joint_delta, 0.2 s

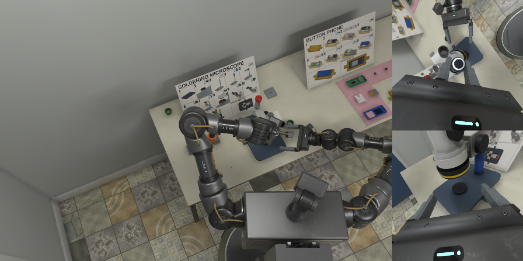R joints 85 47 -111 121 -3 -3 -106, 490 -56 94, 24 89 -38, 97 -25 2, 106. L joints 131 20 -89 127 -65 13 85, 423 24 300, 33 -34 -88, -76 45 -46, 30. Torso joints 595. Base. Camera -236 277 1704, 43 6 -90, 1 -100 -6

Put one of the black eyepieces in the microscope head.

R501500500501500500501500 L503502489503504492495489 B500500500
